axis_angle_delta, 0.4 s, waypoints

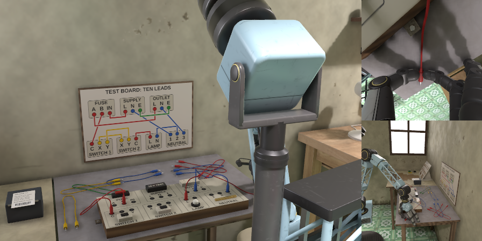R 480 -330 825, 5 -6 -100, 65 -76 8, 5, tips 0 -17 157, 30 107 170, 0 12 160, -30 106 171. Camera -469 645 1519, 82 -51 -27, -53 -85 0

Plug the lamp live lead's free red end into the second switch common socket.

position: 0.0 0.0 1.4; rotation: 0.65 0.75 0.09 0.1; gripper: 0.0; thumb: 0.0 0.4 -0.1; index: 0.0 0.5 -0.4; middle: 0.0 -0.6 -0.3; ring: 0.0 0.5 -0.4
